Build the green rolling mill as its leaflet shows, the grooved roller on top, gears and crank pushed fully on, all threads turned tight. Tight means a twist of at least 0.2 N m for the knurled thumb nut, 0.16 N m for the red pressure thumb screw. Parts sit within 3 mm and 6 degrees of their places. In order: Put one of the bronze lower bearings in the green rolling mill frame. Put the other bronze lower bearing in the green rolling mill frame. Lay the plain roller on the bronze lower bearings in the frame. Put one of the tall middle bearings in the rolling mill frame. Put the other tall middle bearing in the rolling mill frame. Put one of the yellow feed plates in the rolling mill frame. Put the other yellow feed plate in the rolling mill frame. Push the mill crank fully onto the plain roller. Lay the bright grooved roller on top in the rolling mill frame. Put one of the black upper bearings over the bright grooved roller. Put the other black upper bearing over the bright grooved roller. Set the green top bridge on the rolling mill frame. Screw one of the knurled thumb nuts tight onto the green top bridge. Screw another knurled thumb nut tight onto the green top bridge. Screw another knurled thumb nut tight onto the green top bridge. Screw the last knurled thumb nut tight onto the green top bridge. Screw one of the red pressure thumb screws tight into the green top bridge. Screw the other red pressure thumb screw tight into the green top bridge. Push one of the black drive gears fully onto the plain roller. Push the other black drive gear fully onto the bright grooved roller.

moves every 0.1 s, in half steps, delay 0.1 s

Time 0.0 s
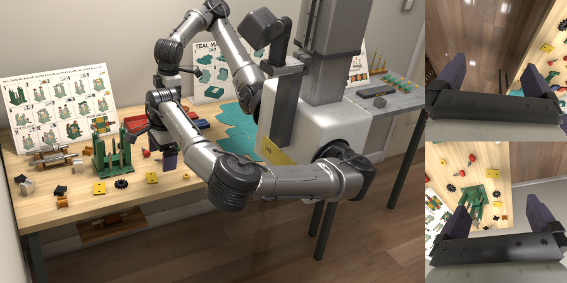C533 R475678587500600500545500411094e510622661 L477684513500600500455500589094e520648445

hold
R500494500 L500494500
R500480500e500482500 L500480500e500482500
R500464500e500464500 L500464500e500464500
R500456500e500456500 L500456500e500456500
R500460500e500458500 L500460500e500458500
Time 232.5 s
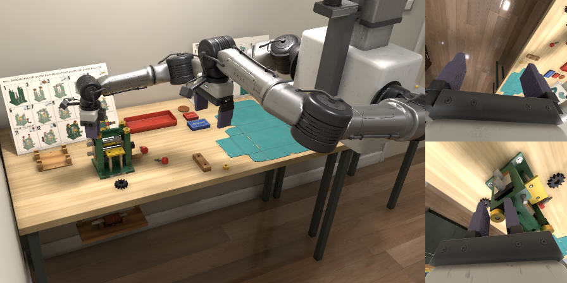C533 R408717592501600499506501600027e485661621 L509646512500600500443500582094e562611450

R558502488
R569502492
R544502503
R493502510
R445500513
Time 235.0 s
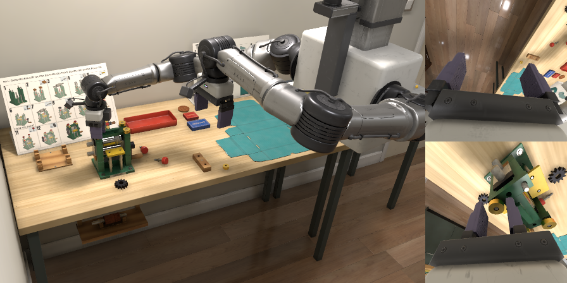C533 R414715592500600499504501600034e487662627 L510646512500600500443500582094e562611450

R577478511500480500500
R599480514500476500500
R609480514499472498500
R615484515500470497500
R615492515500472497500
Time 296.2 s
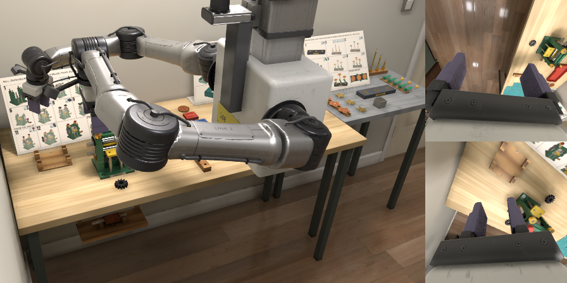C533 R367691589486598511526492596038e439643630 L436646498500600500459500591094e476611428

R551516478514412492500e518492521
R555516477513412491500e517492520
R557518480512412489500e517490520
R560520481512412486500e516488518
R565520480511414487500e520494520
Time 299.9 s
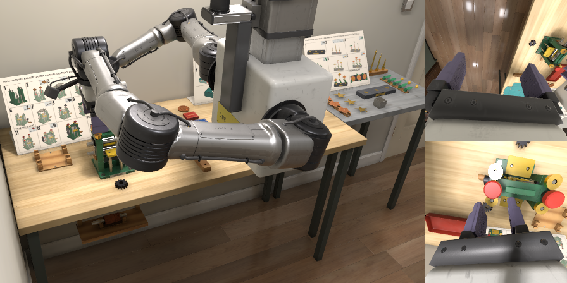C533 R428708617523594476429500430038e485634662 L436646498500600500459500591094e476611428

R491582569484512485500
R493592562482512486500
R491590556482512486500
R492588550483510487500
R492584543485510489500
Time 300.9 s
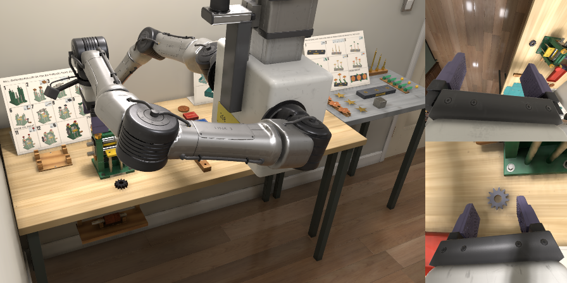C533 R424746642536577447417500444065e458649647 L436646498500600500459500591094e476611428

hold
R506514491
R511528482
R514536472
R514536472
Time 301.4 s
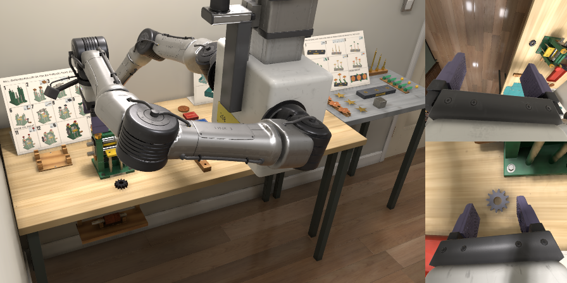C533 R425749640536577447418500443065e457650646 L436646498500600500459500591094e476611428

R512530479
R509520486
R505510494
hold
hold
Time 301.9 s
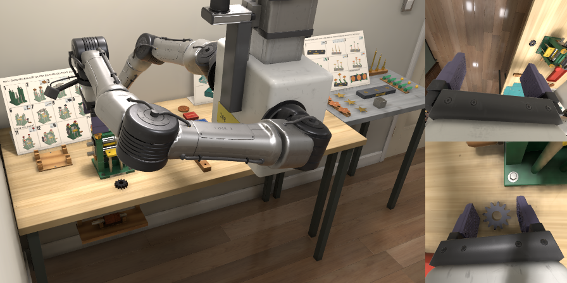C533 R428756635536577447418500443065e456653645 L436646498500600500459500591094e476611428

R500500500500500500471
hold
hold
hold
hold
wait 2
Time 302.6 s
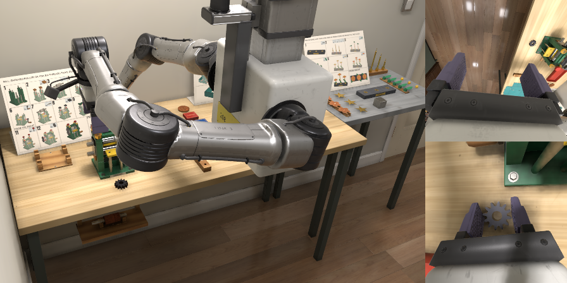C533 R428756635536577447418500443047e456653645 L436646498500600500459500591094e476611428

hold
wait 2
R499478498501502502500
R496454498507508502500
R490434497518520507500
R485422489527530510500
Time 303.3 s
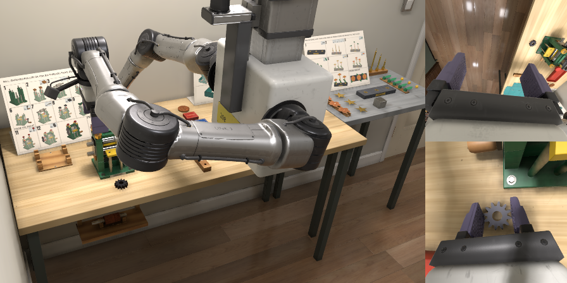C533 R427751635534579448416500446046e459649648 L436646498500600500459500591094e476611428

R472414471533538508500
R457414455538542507500
R450416445541542505500
R449418443540540501500
R449418443540540498500
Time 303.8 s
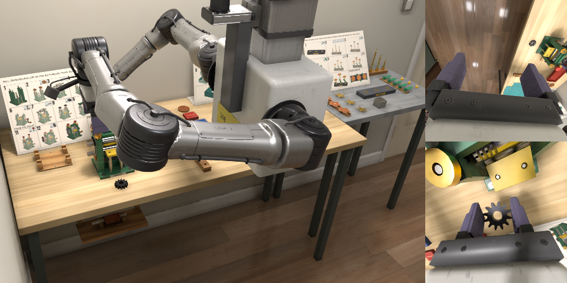C533 R419729626513594469403506478046e475635658 L436646498500600500459500591094e476611428

R448418442541542495500
R448420439542544489500
R447424434542544487500
R444442427541544482500
R440468418542544477500
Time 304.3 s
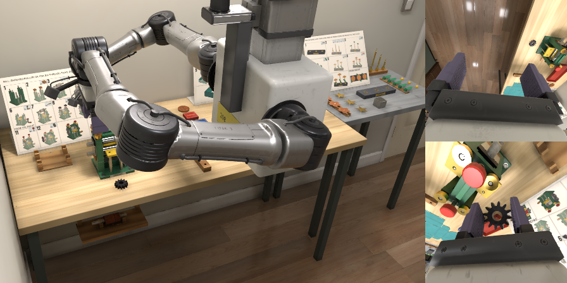C533 R405707609513599502403513520046e464636653 L436646498500600500459500591094e476611428

R444510420540544473500
R451552427538542470500
R471586450532542466500
R485604469530540466500e435560387
R499606488524536468500
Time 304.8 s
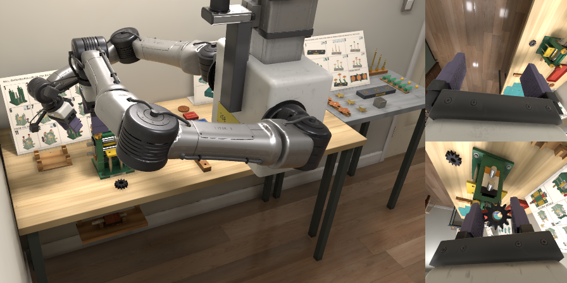C533 R392712590544586525425521562046e435646624 L436646498500600500459500591094e476611428

R505600496518530470500
R508590501514526472500
R508576501512522476500
R512558503507516482500
R520534510503510490500
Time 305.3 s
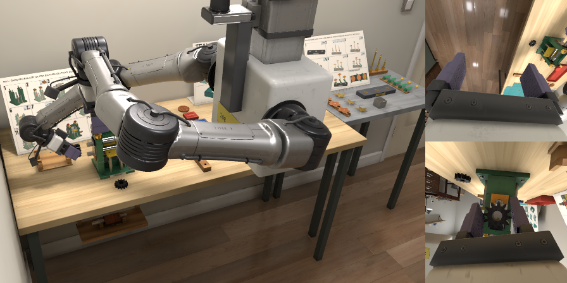C533 R393737588572566522452525584046e428666596 L436646498500600500459500591094e476611428

R519514513
R510504510
R503502500499500498500
hold
hold
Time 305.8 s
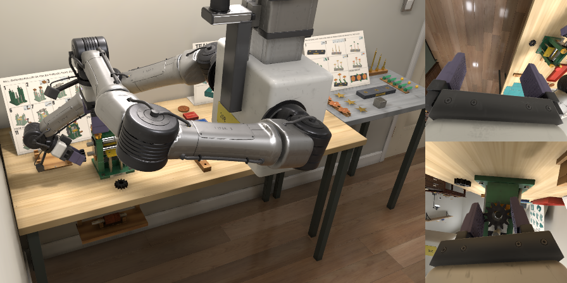C533 R396742590576562519457526586046e429670595 L436646498500600500459500591094e476611428

R502498503
R505498504501502502500
R508498507
R509498506500502500500
R511498505
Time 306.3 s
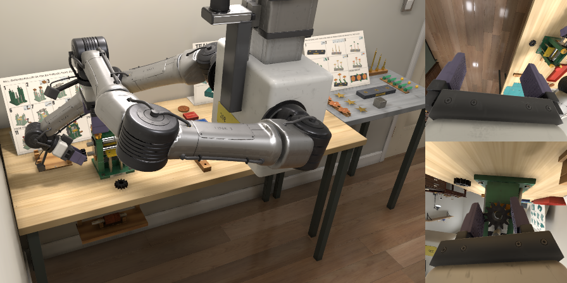C533 R397742591576562519457525587046e430669598 L436646498500600500459500591094e476611428

R511498505
R509500506
R511500505
R512500506
R511500505
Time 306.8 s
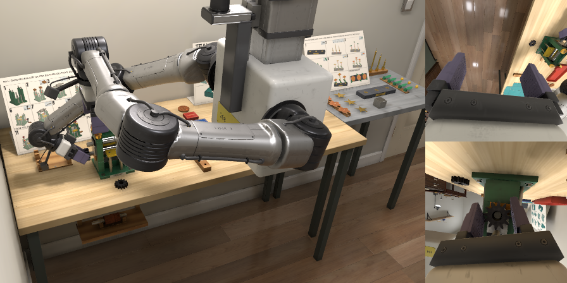C533 R400742592576562518458526587046e431668602 L436646498500600500459500591094e476611428

R510500503
R509498506
R509498506
R509500506
R508500504
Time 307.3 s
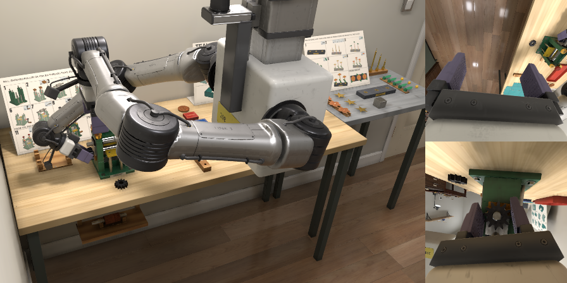C533 R403742593576562518458526587046e432667606 L436646498500600500459500591094e476611428

hold
hold
R502500499500500500510
R502500499500500500507
hold
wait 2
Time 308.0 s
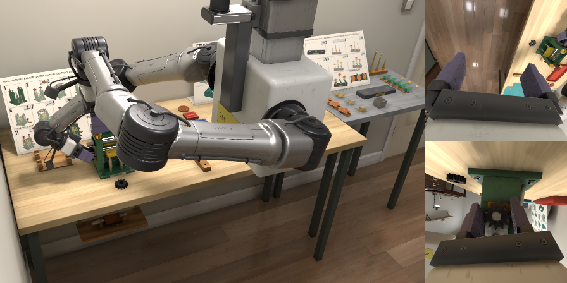C533 R404742594576562519458526587046e432666608 L436646498500600500459500591094e476611428

hold
hold
R490492500
R476480495500502500500
R474458492499512508500
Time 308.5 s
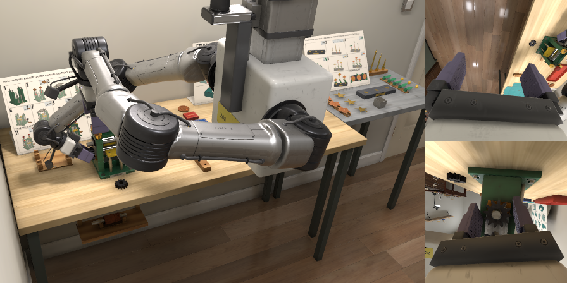C533 R403741594576562518458526587053e432666607 L436646498500600500459500591094e476611428

R480434490497526520511
R485412496496540532500
R488398494495550541500
R496390491499556546500
R503390488503560548500
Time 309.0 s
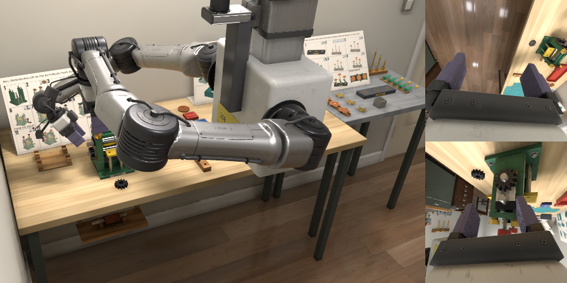C533 R398719591559581494482521596064e437653624 L436646498500600500459500591094e476611428

R517402480505560548500
R536420471509558546500
R553460461515556544500
R564506458520556545500
R565548460523556542500
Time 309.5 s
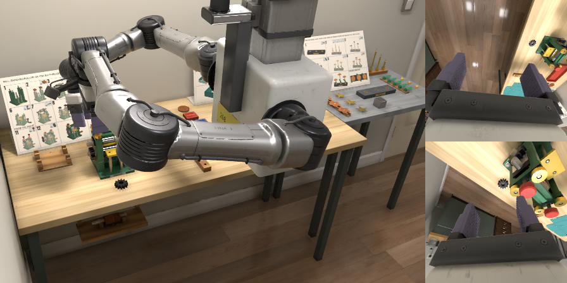C533 R407700584511598484527513595064e456638647 L436646498500600500459500591094e476611428

R560574464527554540500
R554588468530552538500
R549592472532552534500e443546452
R548594475534550530500e432568431
R548590475537548527500e431586412
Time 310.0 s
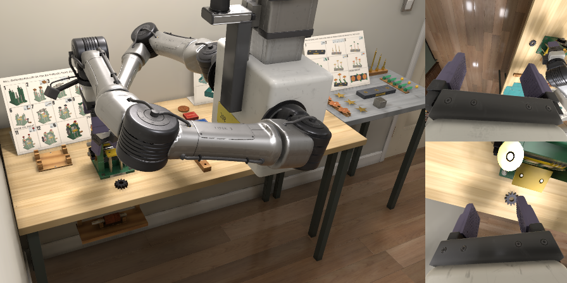C533 R422722575475596515567505574064e453645644 L436646498500600500459500591094e476611428

R552590477538548525500e440596400
R551584478537544520500e453598395
R543568484532536514500
R529546489523524508500
R515524494515514504500
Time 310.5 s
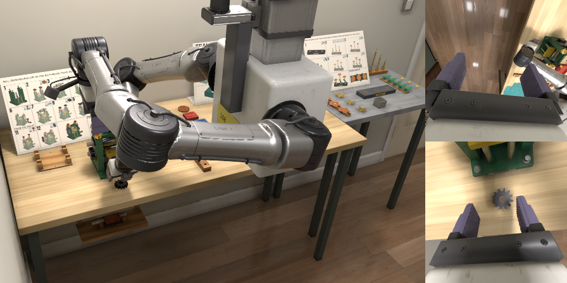C533 R435744570472579554590501544064e439669619 L436646498500600500459500591094e476611428

R506510498
hold
hold
R497512512
R492528523
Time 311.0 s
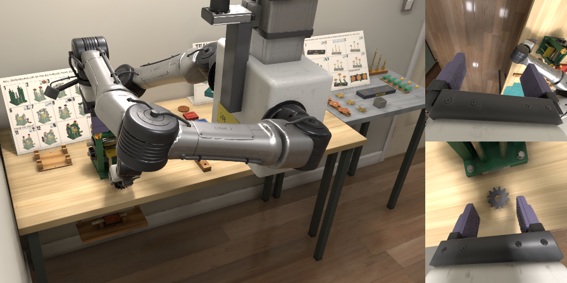C533 R436746570474576559591500541064e439673614 L436646498500600500459500591094e476611428

R489536533
R489536533
R492530526
R495522516
R496512508
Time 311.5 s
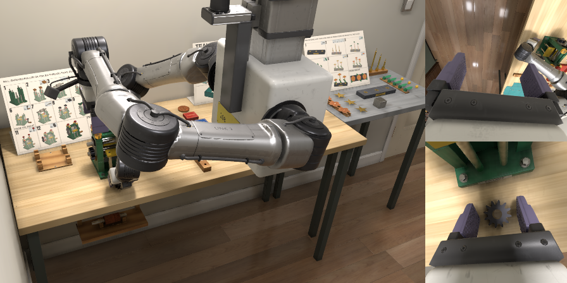C533 R434755577474576559591500541064e441674618 L436646498500600500459500591094e476611428

hold
hold
R500498500500500500471
hold
hold
hold
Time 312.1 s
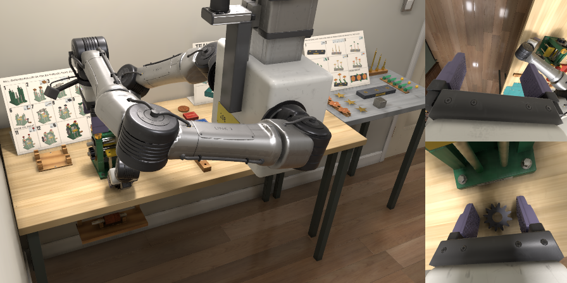C533 R433756578474576559591500541063e442674618 L436646498500600500459500591094e476611428

hold
hold
hold
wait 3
R500480500496496498500
R499458498492490496500
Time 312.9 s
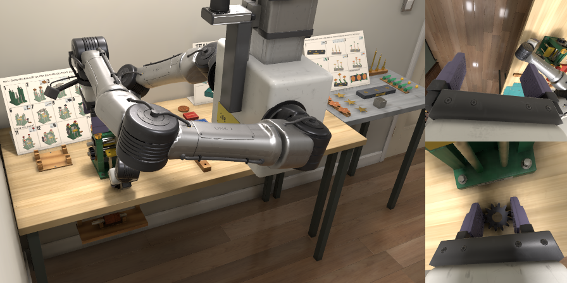C533 R433756578474576559591500541046e442674618 L436646498500600500459500591094e476611428

R487434499480478490500e504440546
R479420498469464481500
R471406501463456473500
R470398502462450468500
R465394503463448463500
